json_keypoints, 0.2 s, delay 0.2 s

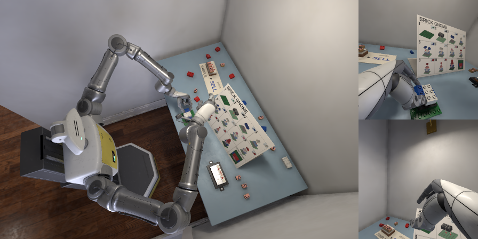R 707 23 1114, 34 75 -57, 82 6 56, 27, tips 14 21 135, 16 81 136, 7 47 80, -11 44 71. L 639 127 838, 2 -73 -68, -100 -3 1, 15, tips 15 -29 134, 16 -70 135, 7 -48 68, -11 -46 60. Base. Camera 463 -411 1959, 9 40 -91, 95 -32 -5
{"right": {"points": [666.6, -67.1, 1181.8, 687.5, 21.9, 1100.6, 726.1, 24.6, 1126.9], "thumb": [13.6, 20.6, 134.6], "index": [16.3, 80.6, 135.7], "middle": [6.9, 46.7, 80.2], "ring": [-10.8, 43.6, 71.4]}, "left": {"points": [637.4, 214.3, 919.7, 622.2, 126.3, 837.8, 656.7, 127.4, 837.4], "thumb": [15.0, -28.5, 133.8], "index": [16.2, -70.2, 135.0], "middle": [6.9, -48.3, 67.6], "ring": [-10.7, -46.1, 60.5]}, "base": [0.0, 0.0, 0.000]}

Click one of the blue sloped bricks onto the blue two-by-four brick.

{"right": {"points": [667.0, -66.9, 1181.6, 688.0, 22.1, 1100.4, 726.3, 24.7, 1126.6], "thumb": [14.0, 20.5, 134.5], "index": [16.8, 80.2, 135.0], "middle": [6.2, 47.0, 80.2], "ring": [-10.8, 43.6, 71.5]}, "left": {"points": [637.4, 214.4, 912.0, 629.4, 126.7, 829.9, 649.4, 127.3, 829.8], "thumb": [15.0, -50.5, 127.7], "index": [19.6, -49.2, 128.1], "ring": [-10.7, -45.6, 60.4]}, "base": [0.2, 0.0, 0.000]}
